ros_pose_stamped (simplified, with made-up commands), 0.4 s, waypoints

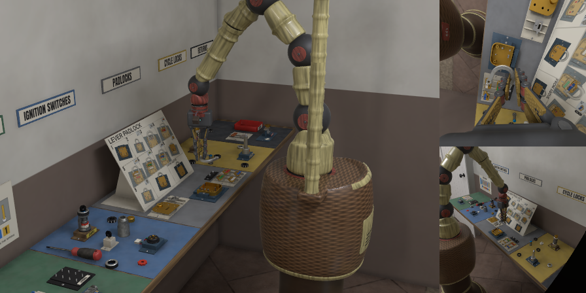R 481 -44 149, -1 0 -100, 95 32 -1, 11. Base. Camera -412 1736 892, 39 -86 -34, -91 -41 0
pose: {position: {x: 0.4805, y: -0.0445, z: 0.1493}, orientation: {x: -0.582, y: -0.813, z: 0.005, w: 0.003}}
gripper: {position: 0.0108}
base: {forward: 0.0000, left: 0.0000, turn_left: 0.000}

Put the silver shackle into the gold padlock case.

pose: {position: {x: 0.4895, y: -0.0394, z: 0.1054}, orientation: {x: -0.834, y: -0.551, z: 0.005, w: 0.002}}
gripper: {position: 0.0064}
base: {forward: -0.0002, left: 0.0003, turn_left: 0.000}
